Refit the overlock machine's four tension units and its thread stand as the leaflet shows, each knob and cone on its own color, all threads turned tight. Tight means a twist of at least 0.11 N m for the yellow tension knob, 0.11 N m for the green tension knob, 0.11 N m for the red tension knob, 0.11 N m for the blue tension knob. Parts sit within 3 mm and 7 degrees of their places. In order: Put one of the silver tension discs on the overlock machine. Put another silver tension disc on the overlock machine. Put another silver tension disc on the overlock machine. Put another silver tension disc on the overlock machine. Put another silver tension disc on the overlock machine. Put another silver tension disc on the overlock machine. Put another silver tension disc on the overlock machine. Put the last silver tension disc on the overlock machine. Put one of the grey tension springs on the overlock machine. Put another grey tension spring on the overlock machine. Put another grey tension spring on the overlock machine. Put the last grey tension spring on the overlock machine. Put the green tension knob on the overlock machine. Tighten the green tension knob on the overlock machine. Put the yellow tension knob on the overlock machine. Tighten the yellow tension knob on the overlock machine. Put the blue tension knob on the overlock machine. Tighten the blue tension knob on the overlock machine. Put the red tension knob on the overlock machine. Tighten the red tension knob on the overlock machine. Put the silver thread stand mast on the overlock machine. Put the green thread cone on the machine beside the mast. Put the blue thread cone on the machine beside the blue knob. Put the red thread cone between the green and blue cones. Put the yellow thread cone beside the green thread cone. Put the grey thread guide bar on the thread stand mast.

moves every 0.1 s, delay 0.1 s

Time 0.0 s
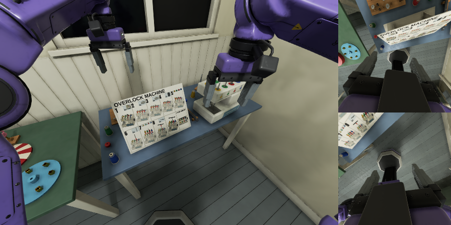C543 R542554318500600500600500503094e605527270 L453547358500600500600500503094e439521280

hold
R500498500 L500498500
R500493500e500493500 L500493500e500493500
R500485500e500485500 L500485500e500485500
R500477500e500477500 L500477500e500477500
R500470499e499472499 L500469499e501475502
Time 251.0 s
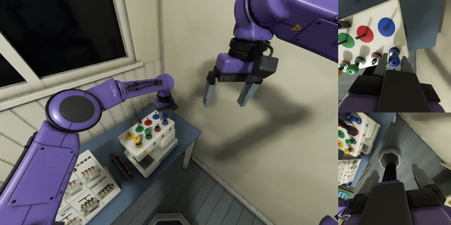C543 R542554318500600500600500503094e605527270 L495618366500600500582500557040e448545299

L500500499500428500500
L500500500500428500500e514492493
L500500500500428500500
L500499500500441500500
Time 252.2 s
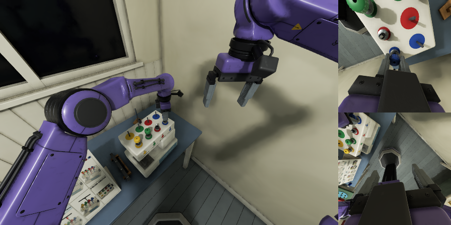C543 R542554318500600500600500503094e605527271 L495618366500600500481500598028e455541296

L500500501500535500500
L500501501500556500500
L500501501500568500500e483508508
L500501501500571500500
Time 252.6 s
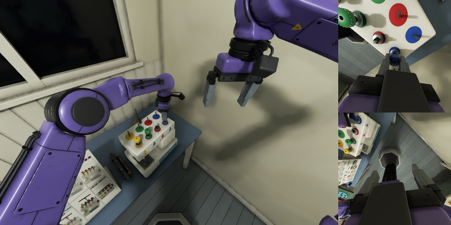C543 R542554318500600500600500503094e605527271 L496618366500600500530500595028e453543297

L500501501500572500500
L500501501500572500500
L500501501500572500500e484513508
L500501501500572500500
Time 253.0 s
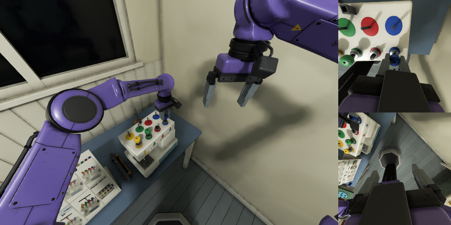C543 R542554318500600500600500503094e605527271 L496618366500600500591500542028e448546300

L500501501500572500500
L500501501500572500500
L500501501500572500500e488515506
L500501501500572500500
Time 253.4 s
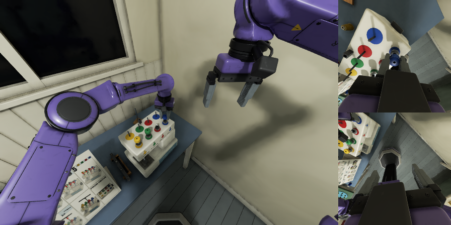C543 R542554318500600500600500503094e605527271 L496618366500600500592500462028e443550302

L500501501500572500500
L500501501500572500500e490517506
L500501501500572500500
L500501501500572500500
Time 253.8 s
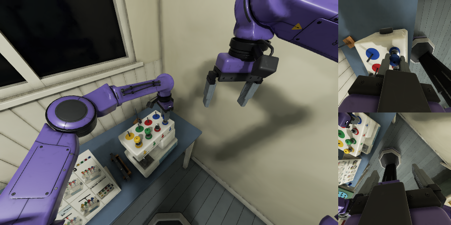C543 R542554318500600500600500503094e605527271 L496618366500600500534500406028e440555304

L500501501500573500500
L500501501500572500500e494517504
L500501501500572500500
L500501501500572500500
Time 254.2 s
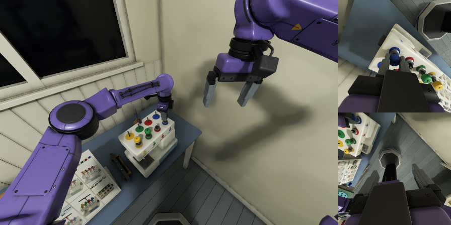C543 R542554318500600500600500503094e605527271 L496618366500600500454500411028e438560306

L500501501500572500500e496518504
L500501501500572500500
L500501501500572500500
L500501501500572500500e499518503
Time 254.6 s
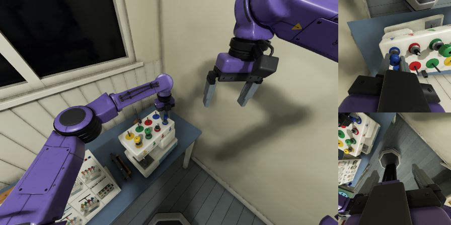C543 R542554318500600500600500503094e605527270 L496618366500600500403500474028e437566307

L500501501500572500500
L500501501500572500500
L500501501500572500500e501516502
L500501501500572500500
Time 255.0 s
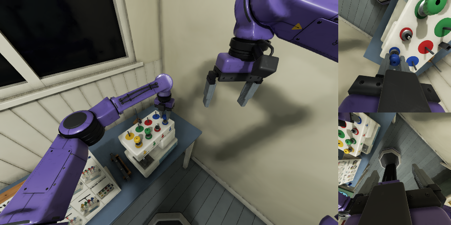C543 R542554318500600500600500503094e605527271 L496618366500600500416500554028e436571307

L500501501500572500500
L500501501500560500500e501515500
L500501501500538500500
hold
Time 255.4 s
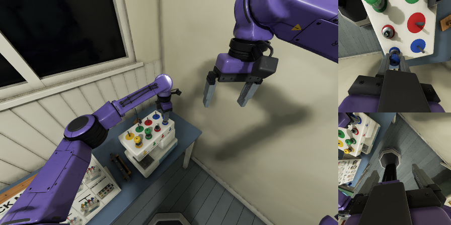C543 R542554318500600500600500503094e605527271 L496618366500600500471500596028e437575308

hold
hold
L500501501500500500500
hold
L500501501500500500512
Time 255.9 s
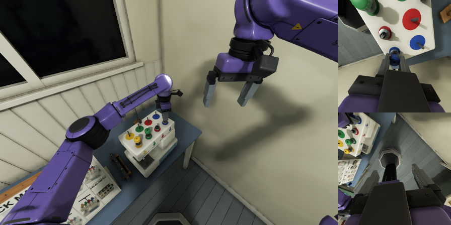C543 R542554318500600500600500503094e605527271 L496618366500600500475500597028e437576308

hold
hold
hold
L500500499500496500500
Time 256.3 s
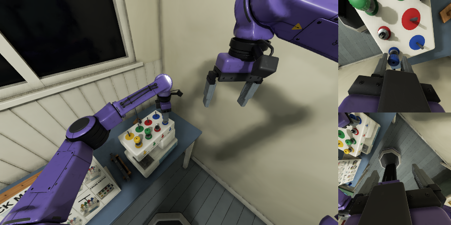C543 R542554318500600500600500503094e605527270 L496619366500600500475500597040e437576307

L500500499500477500500
L500500500500454500500
L500499500500437500500e498487499
L500499500500430500500
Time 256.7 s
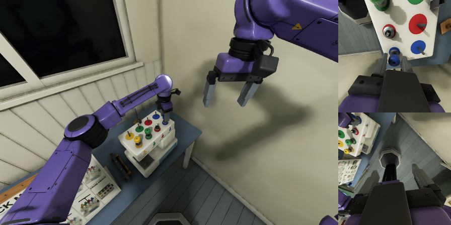C543 R542554318500600500600500503094e605527270 L496619366500600500440500580040e437573307

L500499500500428500500
L500500500500428500500e498484497
L499499500500428500500
L500500500500428500500e501486498
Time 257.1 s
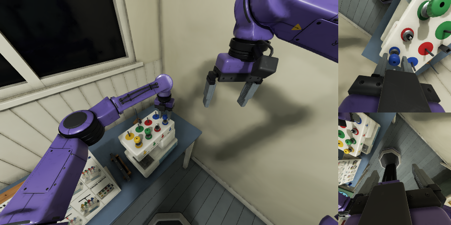C543 R542554318500600500600500503094e605527270 L496619366500600500400500510040e436568307

L500499500500428500500
L500500500500428500500
L500499500500428500500e503485497
L500500499500428500500
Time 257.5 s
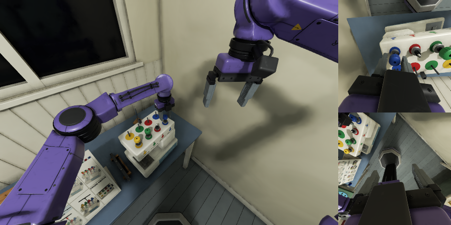C543 R542554318500600500600500503094e605527270 L496619366500600500426500433040e437562306

L500500499500428500500
L500499500500428500500e505485496
L500499500500428500500
L500499500499428500500
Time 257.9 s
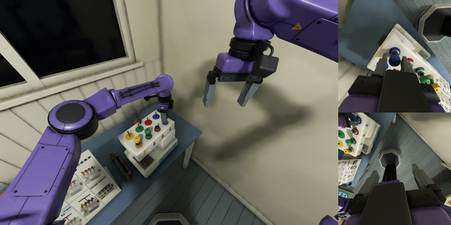C543 R542554318500600500600500503094e605527270 L496619366500600500499500400040e439557305

L499500500499428500500e508486496
L499500500500428500500
L500500500500428500500
L500500500500428500500e509487494
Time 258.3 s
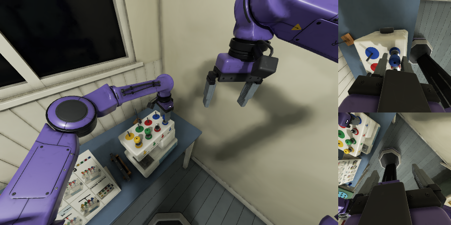C543 R542554318500600500600500503094e605527270 L495619366500600500573500432040e442552303

L500499500500428500500
L500499500500428500500
L500499500500428500500e511488494
L500499500500428500500
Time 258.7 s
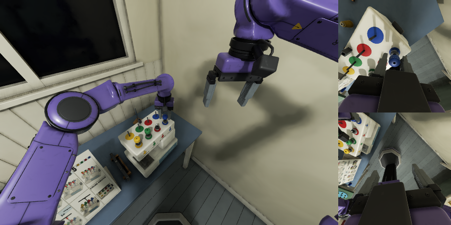C543 R542554318500600500600500503094e605527270 L495619366500600500600500509040e446548301

L500500499500428500500
L500500499500428500500
L500500500500428500500e513490493
L500500500500432500500
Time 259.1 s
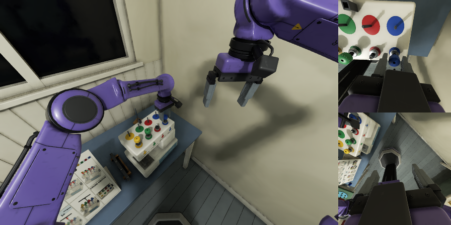C543 R542554318500600500600500503094e605527270 L496619366500600500561500579040e450544298

L500499500500451500500
hold
hold
L500500500500499500460
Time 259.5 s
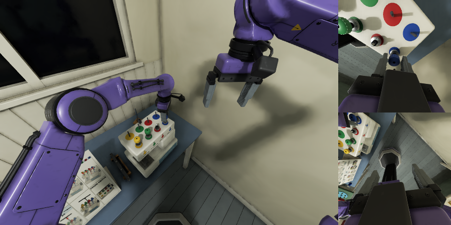C543 R542554318500600500600500503094e605527270 L496619366500600500522500598040e453543297

L500500500500500500500
hold
hold
L500500501501504500500
L500500501501523500500
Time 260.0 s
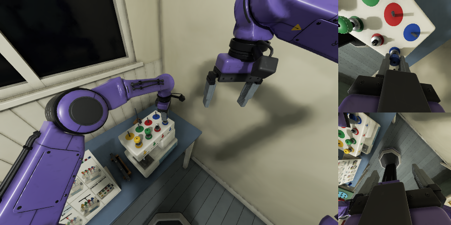C543 R542554318500600500600500503094e605527270 L496619366500600500522500598027e453543298

L500501501500545500500
L500501501500563500500e485510506
L500501501500570500500
L500501501500572499500
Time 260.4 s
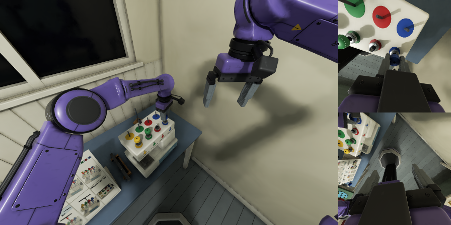C543 R542554318500600500600500503094e605527271 L496619366500600500566500575027e449545299

L500501501500573499500
L500501501500573499500e485513507
L500501501500573499500
L500501501500572500500
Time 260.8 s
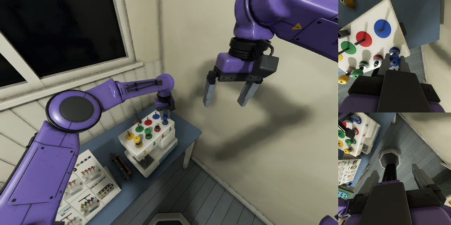C543 R542554318500600500600500503094e605527271 L496618366500600500600500502027e445549302

L500501501500572500500e488515507
L500501501500572500500
L500501501500572500500
L500501501500572500500e491517506
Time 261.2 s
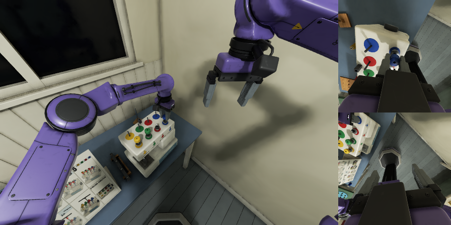C543 R542554318500600500600500503094e605527270 L496619366500600500569500428027e441553304

L500501501500572500500
L500501501500572500500
L500501501500572500500e494517505
L500501501500572500500
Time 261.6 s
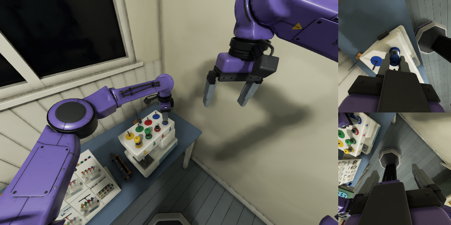C543 R542554318500600500600500503094e605527270 L496618366500600500493500400027e439558305

L500501501500572500500
L500501501500572500500e496517504
L500501501500572500500
L500501501500572500500
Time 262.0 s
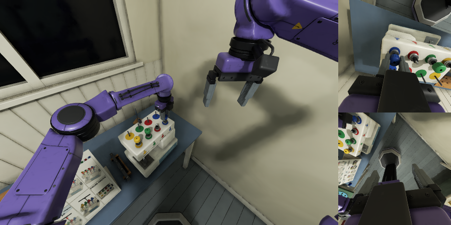C543 R542554318500600500600500503094e605527270 L496618366500600500422500438027e437564306

L500501501500572500500e498517503
L500501501500572500500
L500501501500572500500e500519503
L500501501500572500500
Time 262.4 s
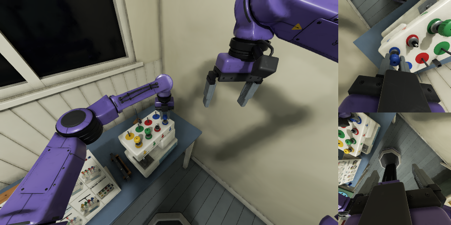C543 R542554318500600500600500503094e605527271 L496619366500600500401500515027e436569307

L500501501500572500500
L500501501500572500500e500516500
L500501501500569500500
L499501501500550500500
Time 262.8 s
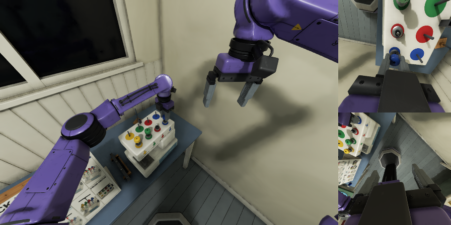C543 R542554318500600500600500503094e605527271 L496619366500600500445500583027e436574308

hold
hold
hold
hold
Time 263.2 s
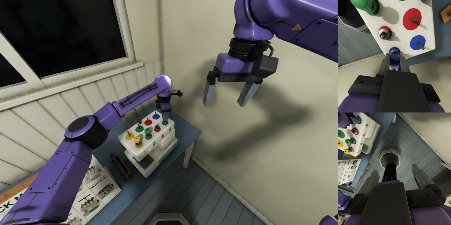C543 R542554318500600500600500503094e605527271 L495619366500600500475500597027e436575308

L500501501500500500513
hold
hold
hold
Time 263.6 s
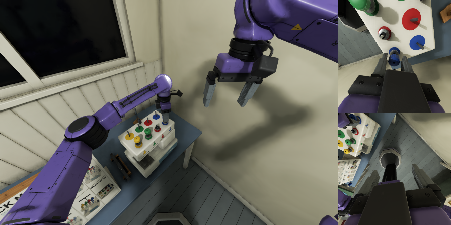C543 R542554318500600500600500503094e605527270 L496619367500600500476500597040e437575307

L500500499500496500500
L500500499500477500500e499498500
L500500499500454500500
L500500500500437500500e498490499
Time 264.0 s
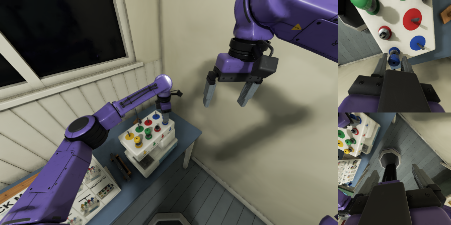C543 R542554318500600500600500503094e605527270 L495619366500600500464500593040e436575308

L500499500500430500500
L500499500500428500500
L500499500500428500500e501484499
L500499500500428500500
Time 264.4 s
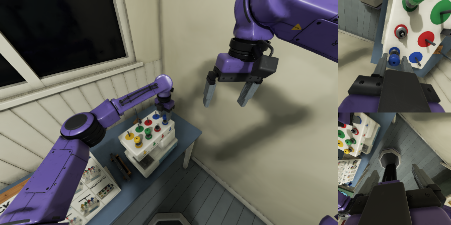C543 R542554318500600500600500503094e605527270 L496619366500600500408500540040e436569307

L500500500500428500500e502486498
L499500500500428500500
L500500500500428500500e503486498
L500499500500428500500
